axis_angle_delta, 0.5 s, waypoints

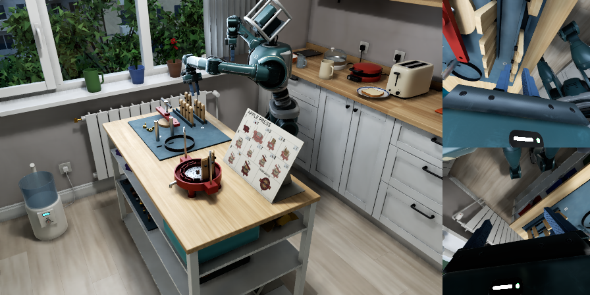R 249 -152 359, -1 0 -100, -1 100 0, 110. L 479 5 175, -18 30 -94, -86 -51 0, 25. Base. Camera 315 2151 1000, 0 -87 -49, -100 0 -1

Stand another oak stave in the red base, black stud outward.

right position: 0.0 0.1 0.0
left position: 0.1 -0.3 -5.4; rotation: -0.19 -0.68 -0.71 0.7
base: 0.0 0.0 0.0
